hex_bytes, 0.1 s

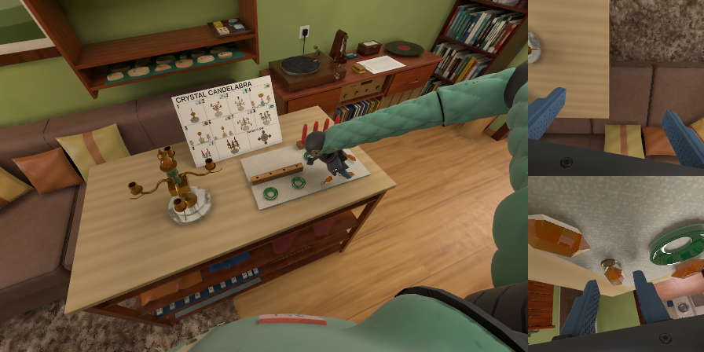R 310 667 558, 68 73 -1, 1 0 100, 39. L -721 151 289, 0 100 0, -99 0 -16, 110. Base. Head -9 50. Camera 707, -3 78 63, 100 3 0

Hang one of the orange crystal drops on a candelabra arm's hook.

7FF7FD842800800800A44800800800800800800000800800800800800
